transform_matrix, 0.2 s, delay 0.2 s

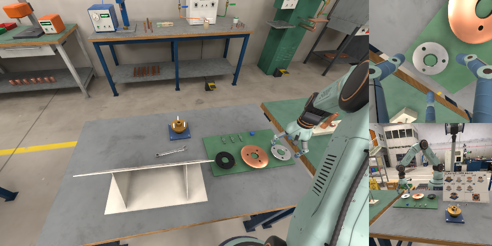R 373 -363 950, 0 0 -100, 98 19 0, 103, tips 0 -60 147, 52 30 147, -52 30 147. Base. Camera 49 195 1551, 67 -13 -73, -18 -98 0
matrix: -0.190 0.982 0.001 0.373 0.982 0.190 -0.004 -0.363 -0.004 0.001 -1.000 0.950; gripper: 0.103; thumb: 0.000 -0.060 0.147; index: 0.052 0.030 0.147; middle: -0.052 0.030 0.147
base: 0.000 0.000 0.000

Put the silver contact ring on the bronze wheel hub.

matrix: -0.190 0.982 0.001 0.370 0.982 0.190 -0.004 -0.361 -0.004 0.000 -1.000 0.907; gripper: 0.104
